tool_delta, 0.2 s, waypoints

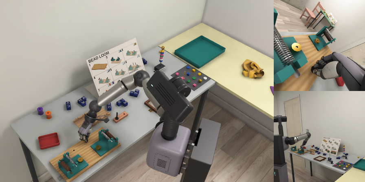R -195 1368 1050, 0 100 0, -58 0 -81, 0, tips 13 34 105, 20 48 105, 5 44 105, -8 35 51. Base. Camera 2210, 4 68 73, 100 -7 0

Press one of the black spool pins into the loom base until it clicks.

R502500505500500500500t501505498i499496499m500500500r500500500 B500500500
